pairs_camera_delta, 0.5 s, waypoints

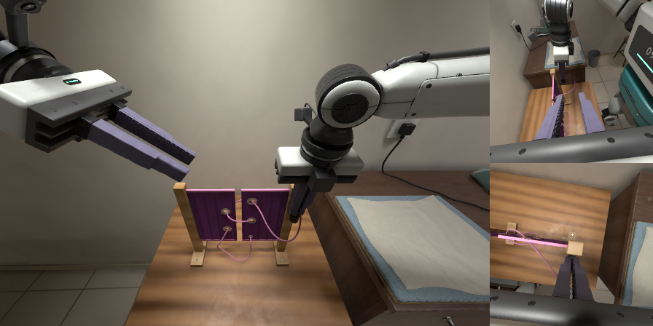R 121 106 379, 0 72 69, 100 -1 1, 5. L -98 1 255, 77 52 37, 1 58 -82, 32. Base. Head 0 35. Camera 1375, 0 -82 -58

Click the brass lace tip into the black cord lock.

R: position x=+0 y=-1 z=-1 rotation rx=-0.2 ry=+0.0 rz=-0.1 grip=+35 | L: position x=+0 y=+0 z=+0 rotation rx=+0.0 ry=-0.2 rz=+0.0 | base forward=+0 left=+0 turn_left=+0.0 | head pan=-0.2 tilt=-0.2
